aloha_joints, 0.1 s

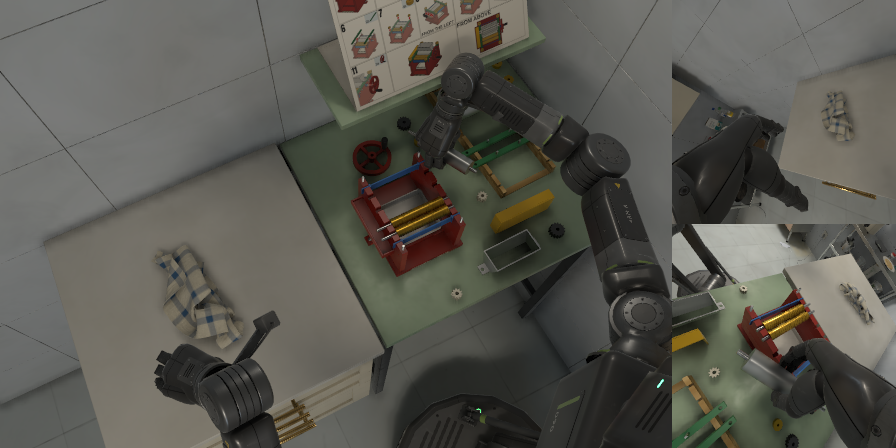R joints 68 64 -51 65 92 -100 -79, 444 -518 171, -9 -31 -95, 20 93 -32, 29, tips 15 25 124, 24 69 125, 7 69 126, -10 43 56, -22 41 51. L joints 89 22 -47 76 49 -102 36, 596 152 387, 0 0 -100, -100 0 0, 96, tips 15 12 123, 21 -106 124, 4 -106 125, -13 -107 122, -28 -104 102. Torso joints 381. Base. Camera 310 200 1329, 22 -36 -91, -89 -45 -3
[1.555, 0.381, -0.825, 1.324, 0.851, -1.788, 0.624, 1.00, 0.015, 0.012, 0.123, 0.021, -0.106, 0.124, 0.004, -0.106, 0.125, -0.013, -0.107, 0.122, -0.028, -0.104, 0.102, 1.180, 1.125, -0.899, 1.126, 1.605, -1.745, -1.374, 0.30, 0.015, 0.025, 0.124, 0.024, 0.069, 0.125, 0.007, 0.069, 0.126, -0.010, 0.043, 0.056, -0.022, 0.041, 0.051, 0.381, 0.000, 0.000, 0.000]

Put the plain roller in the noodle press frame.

[1.555, 0.381, -0.824, 1.325, 0.852, -1.789, 0.625, 1.00, 0.015, 0.012, 0.123, 0.021, -0.106, 0.124, 0.004, -0.106, 0.125, -0.013, -0.107, 0.122, -0.028, -0.104, 0.102, 1.224, 1.067, -0.930, 1.135, 1.567, -1.804, -1.497, 0.15, 0.017, 0.049, 0.117, 0.023, 0.059, 0.122, 0.006, 0.056, 0.121, -0.011, 0.042, 0.056, -0.021, 0.041, 0.052, 0.381, 0.000, 0.000, 0.000]
